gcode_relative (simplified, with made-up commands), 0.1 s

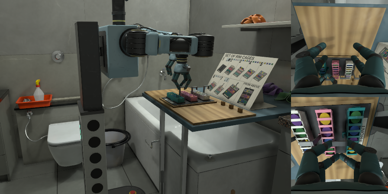R 411 24 98, 0 0 -100, -100 3 0, 27, tips 18 -21 130, 19 22 131, -19 5 126, -19 -5 126. L 467 205 147, 0 0 -100, 100 1 0, 64, tips 19 40 131, 19 -40 131, -19 -40 131, -19 39 131. Base. Camera -218 -1133 380, 33 91 -26, 94 -34 0

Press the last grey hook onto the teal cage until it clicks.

T1 G91 G1 X0.0 Y0.0 Z0.0 A0.0 B0.0 C0.0 S12.0
T2 G91 G1 X0.0 Y0.0 Z0.0 A0.0 B0.0 C0.0 S63.9
